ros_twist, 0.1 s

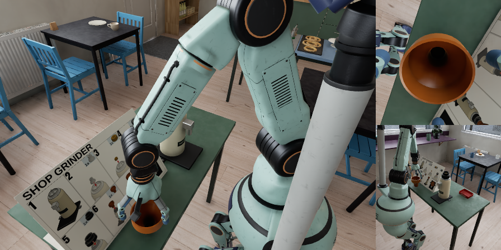R 268 240 130, 0 0 -100, 99 -12 0, 123, tips 0 -70 147, 60 35 147, -60 34 147. Base. Camera 35 508 742, 32 -70 -64, -89 -46 6

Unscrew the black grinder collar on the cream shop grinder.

twist: {linear: {x: -0.001, y: -0.001, z: 0.011}, angular: {x: 0.00, y: 0.00, z: 0.00}}
gripper: {position: 0.123}
thumb: {thumb_x: 0.000, thumb_y: 0.000, thumb_z: 0.000}
index: {index_x: 0.000, index_y: 0.000, index_z: 0.000}
middle: {middle_x: 0.000, middle_y: 0.000, middle_z: 0.000}
cmd_vel: {linear: {x: 0.000, y: 0.000}, angular: {z: 0.00}}
